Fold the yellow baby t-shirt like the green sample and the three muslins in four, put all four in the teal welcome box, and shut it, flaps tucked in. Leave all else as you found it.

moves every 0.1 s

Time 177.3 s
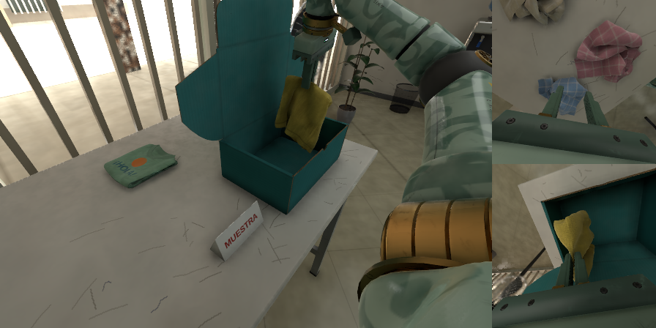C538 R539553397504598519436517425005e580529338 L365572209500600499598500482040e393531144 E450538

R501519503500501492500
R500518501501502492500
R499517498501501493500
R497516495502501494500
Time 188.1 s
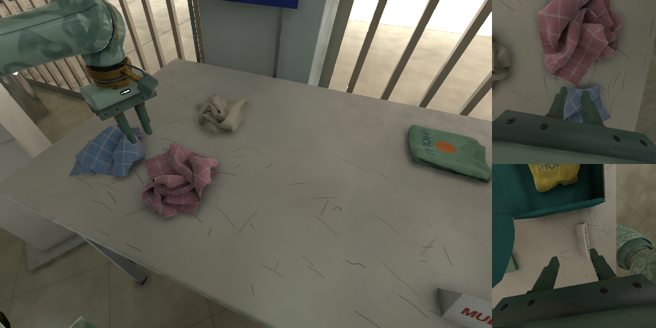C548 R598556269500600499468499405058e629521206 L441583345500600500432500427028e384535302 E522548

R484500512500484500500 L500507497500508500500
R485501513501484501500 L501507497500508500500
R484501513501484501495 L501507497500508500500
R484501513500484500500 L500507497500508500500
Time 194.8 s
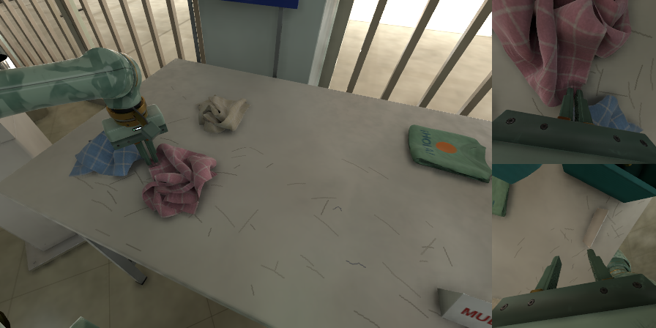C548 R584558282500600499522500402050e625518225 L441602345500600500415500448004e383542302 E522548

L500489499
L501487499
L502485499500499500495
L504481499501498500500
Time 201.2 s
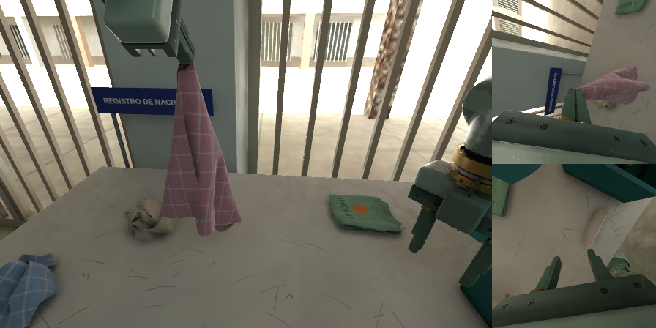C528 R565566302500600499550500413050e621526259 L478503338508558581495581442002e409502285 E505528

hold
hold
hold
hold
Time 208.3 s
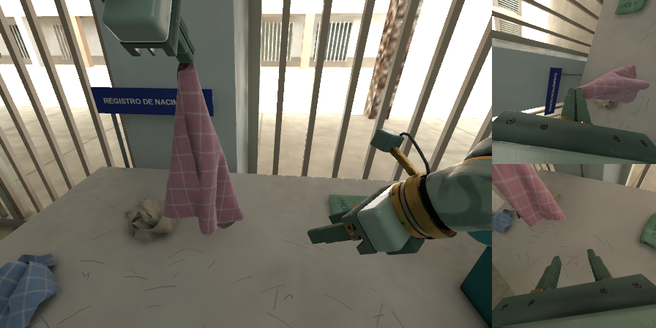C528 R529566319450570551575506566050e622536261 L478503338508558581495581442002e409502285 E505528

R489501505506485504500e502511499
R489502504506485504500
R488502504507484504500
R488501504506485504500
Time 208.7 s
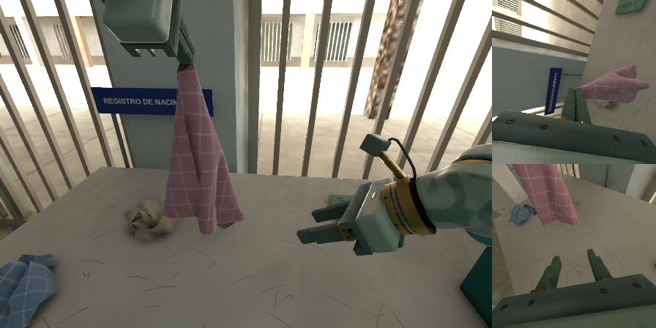C528 R524567321435562544557502582050e622541261 L478503338508558581495581442002e409502285 E505528

R491501503505489503500
R494500502504492503500
hold
hold
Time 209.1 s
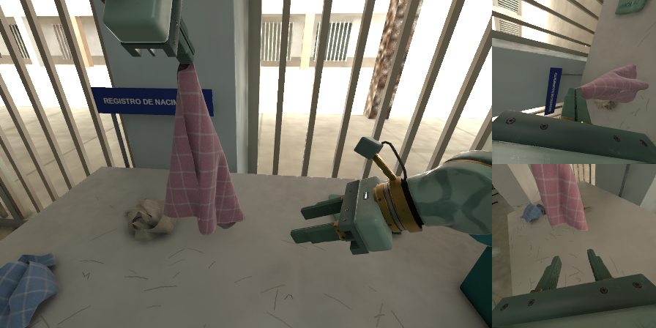C528 R522567322427557538546500589050e621544262 L478503338508558581495581442002e409502285 E505528

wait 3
R500500499
hold
R500500499
hold
hold
R493498494500503500497
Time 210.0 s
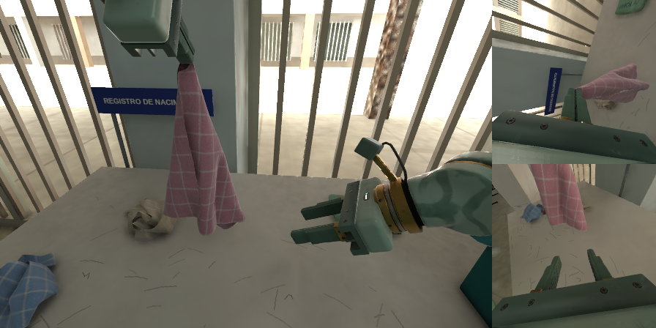C528 R521567322428557539547500588050e621544262 L478503338508558581495581442002e409502285 E505528

R485496489501507500500
R478493485502512501495
R474492483502515502490
R472492484502516503500
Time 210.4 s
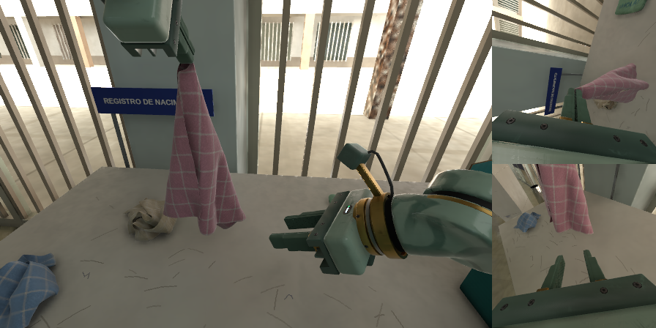C528 R511565316435555553562499578037e617542267 L478503338508558581495581442002e409502285 E505528

R472492487502516503495
R473493490502516503500e464487531
R474494492502516503497e458481530
R475496496502515502500e456468525
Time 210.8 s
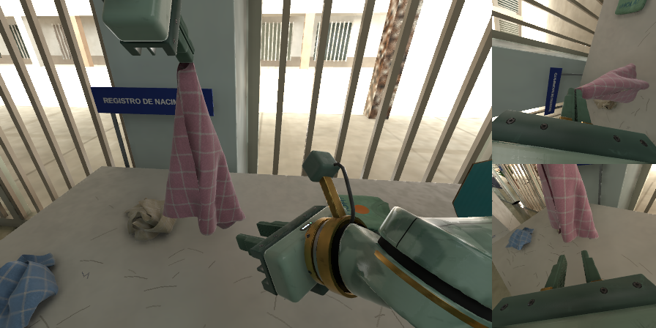C528 R500562312447551568579500561029e603537280 L478503338508558581495581442002e409502285 E505528

R476498497502514502500e450436513
R478499500502514501500e440413498
R480499503503515501496e435427492
R480499504503516501500e437460496
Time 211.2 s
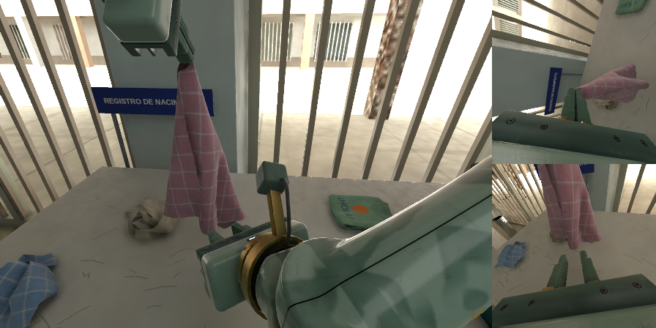C528 R491562313461547579589499545025e578508282 L478503338508558581495581442002e409502286 E505528

R479499505503516501500e439480498
R478499507503516501500e441483494
R478499508503516501497e443485489 L500499499501500500500
R482499507503514501500e454492490
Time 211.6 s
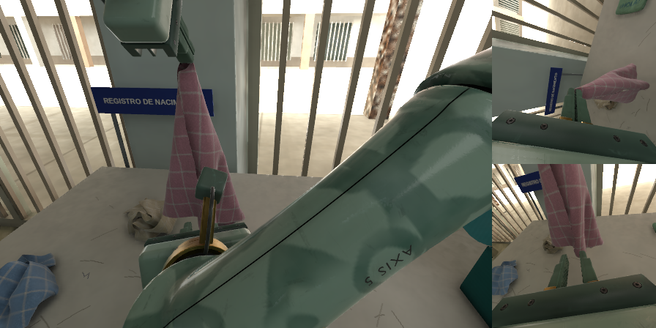C528 R481562317483542589598499519022e552499280 L478503338508558581495582442002e409502285 E505528

R487500507502510501500e469499494
R493500505501506501500
hold
hold
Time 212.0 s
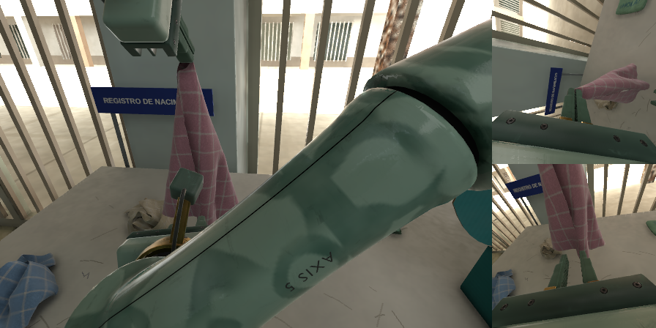C528 R478562318490541591599500511022e543499278 L478503338508558581495582443002e409502285 E505528

hold
hold
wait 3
R501501501
R502503504
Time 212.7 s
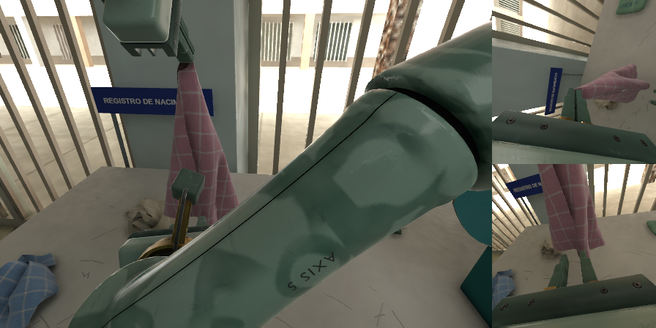C528 R479562319489541591599500512022e543500278 L478503338508558581495582443002e409502285 E505528

R502504506
R502505508
R502505509
R501505509
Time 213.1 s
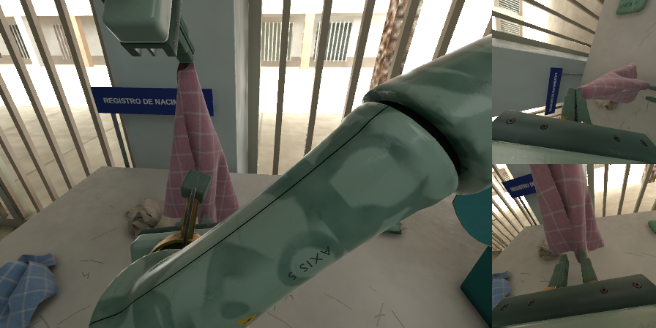C528 R479565323489541591599500512022e544502280 L478503338508558581495582442002e409502285 E505528

R500505509
R500504509
R499504509
R499504509
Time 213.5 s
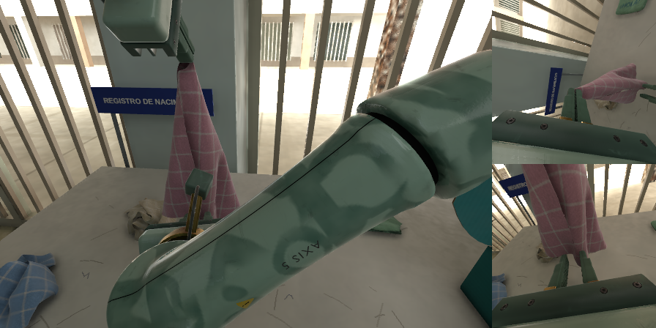C528 R479567327489541591599500512022e544504281 L478503338508558581495582443002e409502285 E505528

R498503507
R498501505
hold
hold
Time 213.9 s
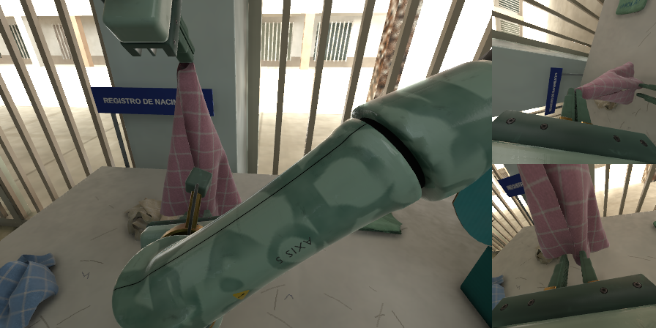C528 R479568329489541591599500512022e544506282 L478503338508558581495582443002e409502285 E505528

hold
hold
hold
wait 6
R500499500
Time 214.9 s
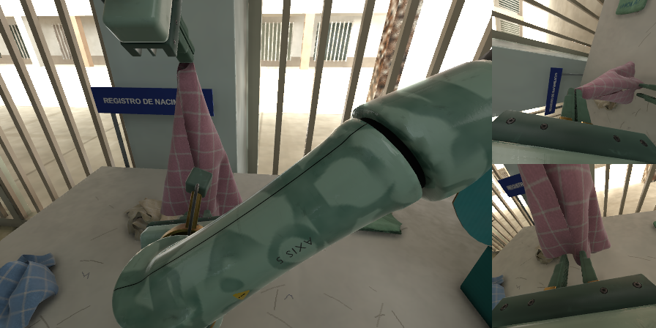C528 R479568329489541591599500512022e544506282 L478503338508558581495582443002e409502285 E505528

R500499501500500500497
R500500501
R500500501
hold
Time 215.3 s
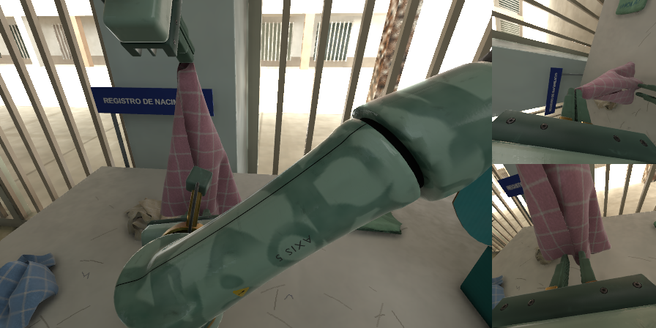C528 R479568330489541591599500512019e545506282 L478503338508558581495582442002e409502285 E505528

R499499501500500500496
hold
R499500501
hold
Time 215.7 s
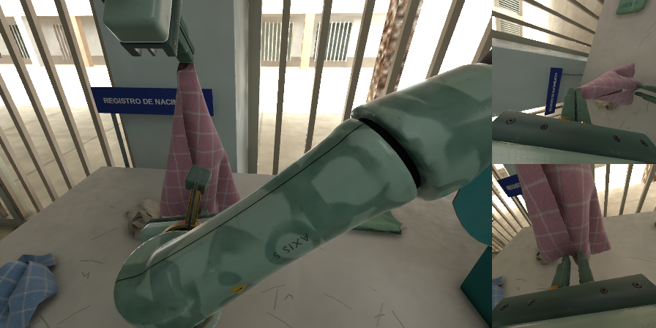C528 R478568331489541591599500512015e544506283 L478503338508558581495582443002e409502285 E505528

R499500500500500500495
R499500500
R499500500500500500497
R499500500
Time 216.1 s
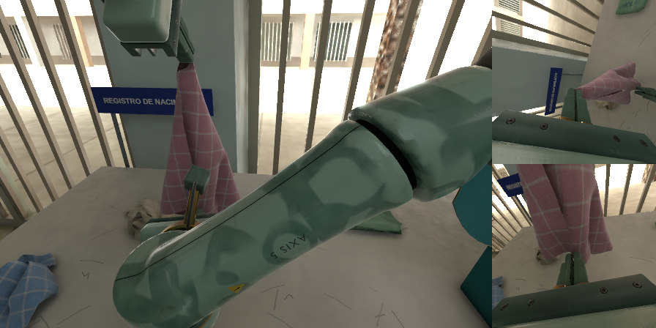C528 R478568331489541591599500512004e544507283 L478503338508558581495582443002e409502285 E505528

R498500500500500500504
hold
R500499500
R500499500500500500495
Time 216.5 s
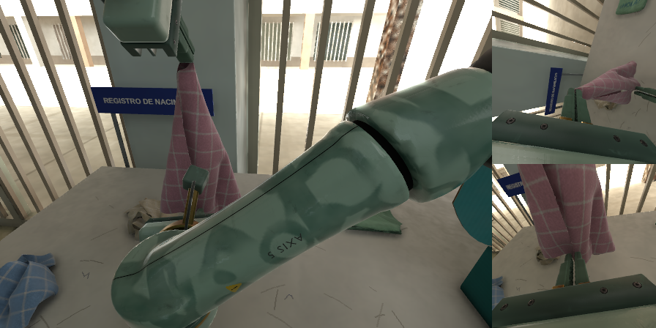C528 R477568331489541591599500512005e544507283 L478503338508558581495582443002e409502285 E505528

hold
hold
hold
hold
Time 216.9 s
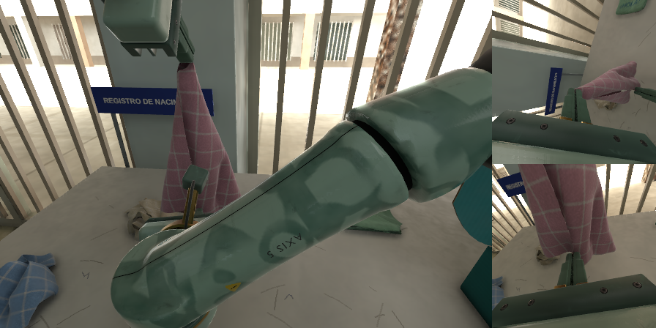C528 R477568331489541591599500512002e544507283 L478503338508558581495582443002e409502285 E505528

hold
hold
hold
hold
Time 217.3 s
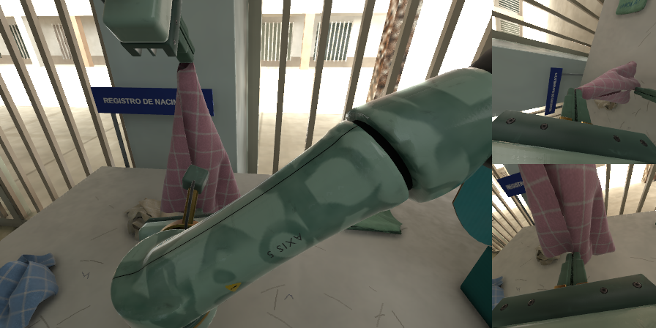C528 R477568331489541591599500512002e544507283 L478503338508558581495582443002e409502285 E505528

R503498495499497500500e505495498 L499499500499499498500
R506496490498494499500e514488496 L499499501498497496500
R510493486497491499500e522484494 L498499501497494493500
R513492483496489499500e531486495 L498499501496493492500
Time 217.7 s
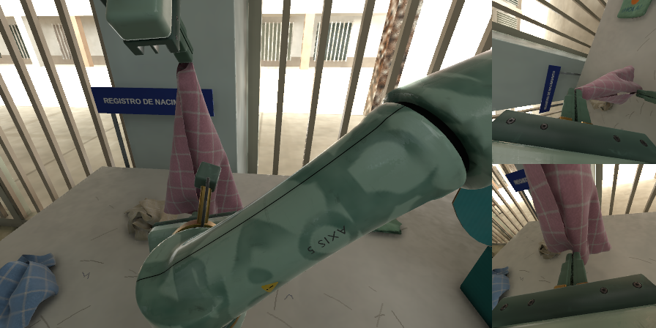C528 R480566327480544588598500522002e549503281 L477503339507560580505579439002e409501285 E505528

R514492483495487499500e538492497 L497500501495493491500
R514492485495487499500e541495497 L497500500495493491500
R514492486496488498500 L497499500495493491500
R515491487496489498500 L497499499495493490500
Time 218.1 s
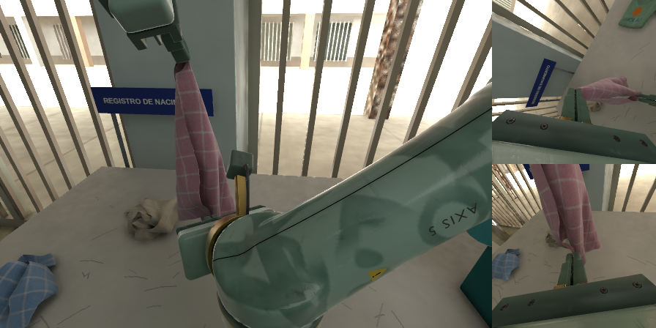C528 R486563320466550579592499540002e565500279 L476503339508565575522573435002e409500284 E505528

R516491489496490498500 L497501498495494489500
R516492491496490498500 L497501498495494489500
R517492491496490497500 L496501497494494490500
R518492491496491497500 L497502496494494490500
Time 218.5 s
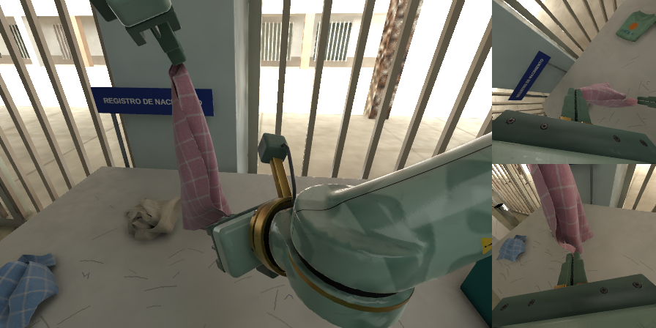C528 R494559316457556570585499553002e582500275 L474504339512570571539562432002e407500283 E505528

R518491492497491497500 L497502495495495489500
R517492492497490497500 L496502495495495489500
R517492492496490497500 L496503494494494489500
R517492493496491497500 L497503494494494489500
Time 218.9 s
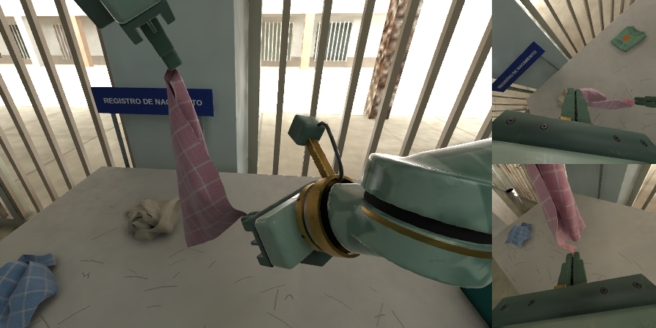C528 R501556312449562561576499565002e595500268 L473506337518573566555549432002e403501282 E505528

R517491493496491497500 L497502494494494489500
R516491493496490497500 L497503493494494489500
R515491494497490497500 L497504493494494490500
R514492495498491497500 L497504493494494490500
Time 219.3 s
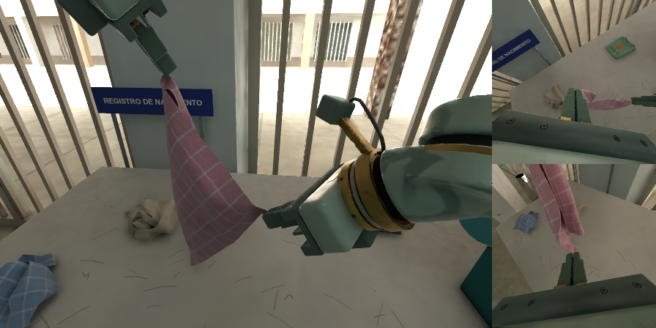C528 R508552309444566550566499575002e605500260 L472507334524575562567533434002e399502280 E505528

R513491495499492496500 L497504493494494490500
R513491494500492495500 L497504492493494490500
R513491494501492495500 L497505491492494491500
R514491495501492494500 L497506490492494491500
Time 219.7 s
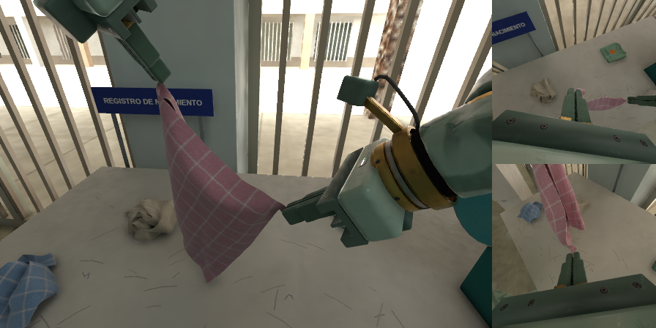C528 R514548307443570543556495582002e610502255 L470510331530577556577515438002e396503278 E505528

R513490496501492494500 L497507489493494491500
R512490496501492495500 L496507488493494491500
R512491496501492495500 L497507487492494491500
R512491496501493495500 L498507487492494491500
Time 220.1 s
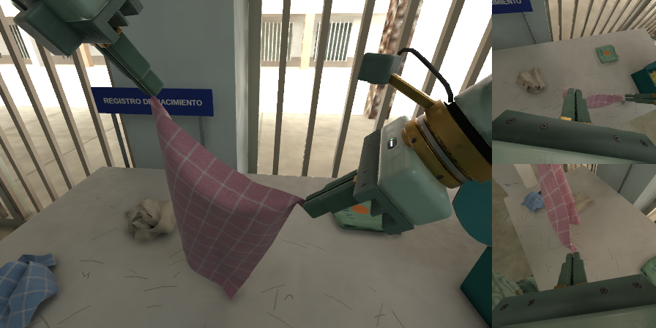C528 R520544306444574538545489588002e614504252 L469513326536579550583497445002e391505276 E505528

R511490496501493495500 L497507487493494491500
R510490496501492494500 L497508487493494490500
R509491496501492494500 L498508487492493490500
R509491496501493495500 L498508487492493491500
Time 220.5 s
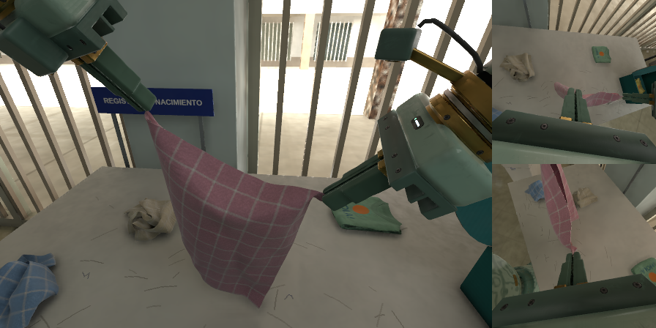C528 R524540304446577533534485593002e616504250 L468517320543578546587479455002e386508273 E505528

R508491495502494496500e502503499 L498508487492494491500
R507491495503494496500e502504500 L499509487492494492500
R506492495503495496500e502502499 L499509488492494492500
R506492495502495496500e502501499 L499509487491493492500
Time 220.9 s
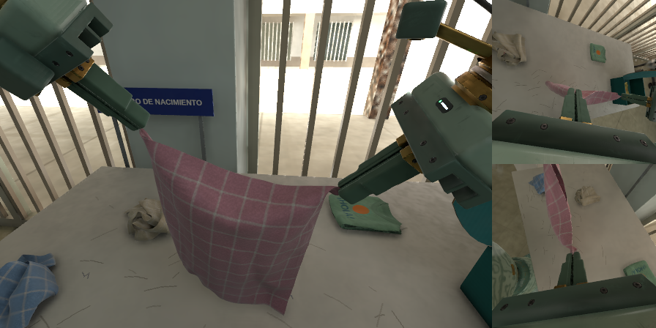C528 R527537302448579531525479595002e617506249 L467521315548577541587463467002e382511270 E505528

R506491494503495496500e501501499 L499509486491493492500
R506491495503496496500e501502499 L500509487492494492500
R505491495503496496500e501501499 L500510487492494492500
R504491495503495496500e501500499 L500510486491493492500
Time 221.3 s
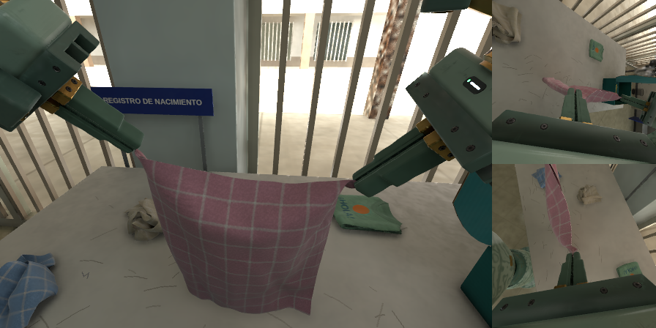C528 R530533300451581531517474595002e618506249 L467525309554576536584449481002e378515267 E505528

R504492494503495496500 L500510485491493492500
R504492494503496497500 L500510486492494492500
R502494495502497497500 L500508489493495494500
R501496497501498498500e499501503 L500506492495497496500
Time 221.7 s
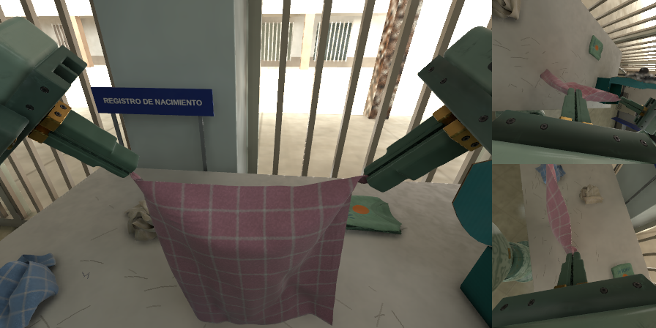C528 R531530298453582532510469595002e618505248 L467529304558574533580440495002e374518264 E505528

hold
R501499499500499500500
R500499499 L500499499500500500500
L500499499
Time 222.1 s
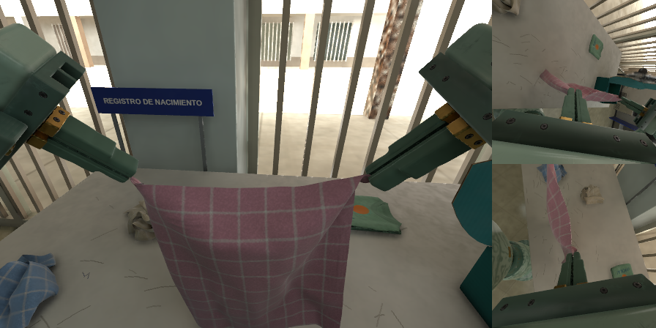C528 R531530298452582531509469595002e618506249 L467530304559574532579439496002e373519263 E505528

hold
hold
hold
hold
